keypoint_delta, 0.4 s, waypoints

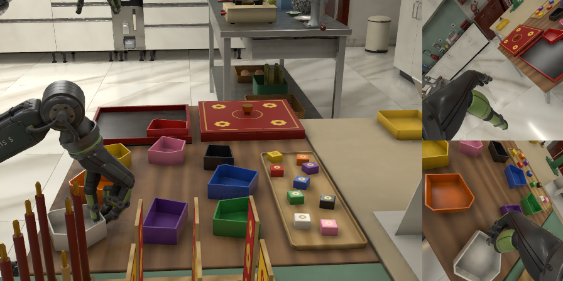R -200 464 815, -24 96 -13, 84 28 47, 0, tips 15 39 124, 23 53 126, 6 53 125, -10 40 59, -21 40 54. L -357 219 1663, 0 100 1, -100 0 4, 96, tips 15 12 123, 21 -106 124, 4 -106 125, -13 -107 122, -28 -104 102. Base. Camera 495, 0 37 93, 100 1 0

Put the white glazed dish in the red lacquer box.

R499446519501499495500499497t502519493i498490496m500493497r500501498l500502497 L500500500499500500499500500 B500500500
